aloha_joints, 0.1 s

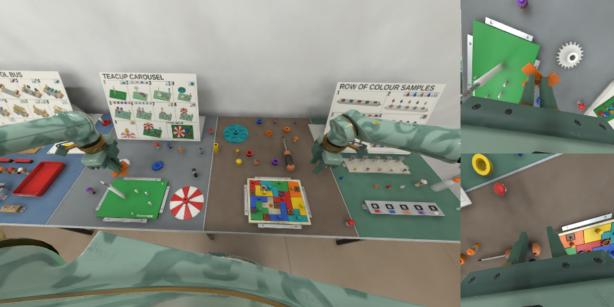R joints 91 41 -111 87 -115 78 -68, 507 -251 76, 0 0 -100, -100 -7 0, 36. L joints 51 86 -69 105 104 -81 -30, 354 490 88, -2 1 -100, 96 28 -1, 11. Torso joints 356. Base. Camera 132 14 584, 59 11 -80, 19 -98 0
[0.887, 1.506, -1.201, 1.834, 1.809, -1.422, -0.532, 0.10, 1.593, 0.714, -1.938, 1.526, -2.002, 1.356, -1.193, 0.33, 0.356, 0.000, 0.000, 0.000]

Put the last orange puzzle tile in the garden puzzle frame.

[1.056, 1.429, -1.363, 1.952, 1.759, -1.474, -0.582, 0.00, 1.578, 0.730, -1.921, 1.357, -1.938, 1.349, -1.307, 0.33, 0.357, 0.000, 0.000, 0.000]
